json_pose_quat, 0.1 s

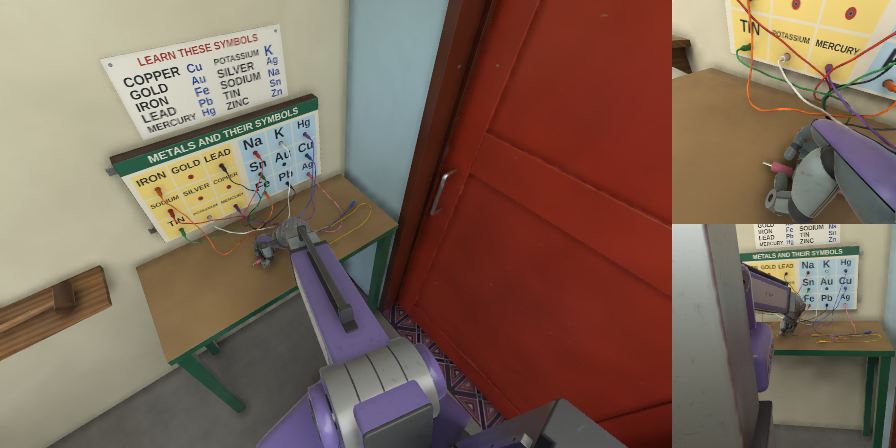R 620 -107 5, -1 44 -90, 99 -12 -7, 7, tips 18 29 104, 18 66 105, 7 36 87, -8 31 78, -18 32 70. Base. Camera 13 116 855, 48 -46 -74, -69 -72 0
{"arm": {"position": [0.620, -0.107, 0.005], "rotation": [0.175, -0.734, -0.640, -0.146], "gripper": 0.007, "thumb": [0.018, 0.029, 0.104], "index": [0.018, 0.066, 0.105], "middle": [0.007, 0.036, 0.087], "ring": [-0.008, 0.031, 0.078], "little": [-0.018, 0.032, 0.070]}, "base": [0.000, 0.000, 0.000]}

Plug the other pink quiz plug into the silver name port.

{"arm": {"position": [0.620, -0.111, -0.003], "rotation": [0.175, -0.736, -0.637, -0.149], "index": [0.018, 0.067, 0.105], "little": [-0.018, 0.032, 0.071]}}
